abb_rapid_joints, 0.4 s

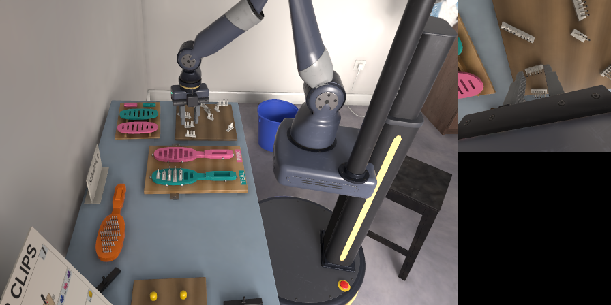R joints -5 33 99 0 48 70, 464 38 37, 0 1 -100, -90 -43 0, 34. Torso joints 432. Base. Camera 237 1003 717, 7 -77 -63, -99 -15 8
MoveAbsJ [-5.1,33.3,98.7,0.4,47.8,69.7], vmax, fine, tool0;
g_MoveTo 33.9;
Set_torso [431.9];
Set_base [0.0,0.0,0.0];

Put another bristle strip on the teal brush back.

MoveAbsJ [-5.1,33.9,98.8,0.4,47.1,69.6], vmax, fine, tool0;
